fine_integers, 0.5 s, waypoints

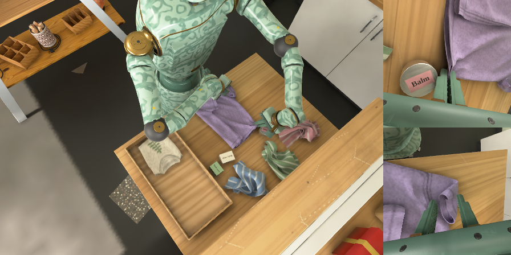R 351 38 35, -7 57 -82, -8 81 58, 35. L 583 43 19, -39 -20 -90, -92 -1 40, 3. Base. Camera 699 -430 1011, -28 20 -94, 61 79 -1
35116,3806,3494,1545,-29490,-9365,3541,58307,4350,1903,19644,-18681,-2061,309,0,0,0

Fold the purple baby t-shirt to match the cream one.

35060,5430,3344,1522,-29504,-9367,3541,58321,4344,1839,19646,-18689,-2044,317,21,11,1
